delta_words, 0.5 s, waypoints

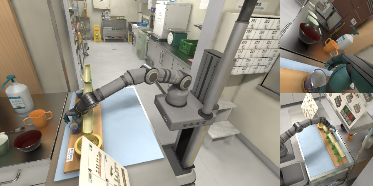R -312 566 554, -6 100 4, -94 -7 33, 60, tips 13 3 104, 18 75 105, 3 76 105. Base. Camera 651, 3 54 84, 100 -6 0

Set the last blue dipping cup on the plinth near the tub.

R right 8 up 96 away 1 tipaway 4 tipleft 11 open 1t500500500i500500500m500500500 B500500500
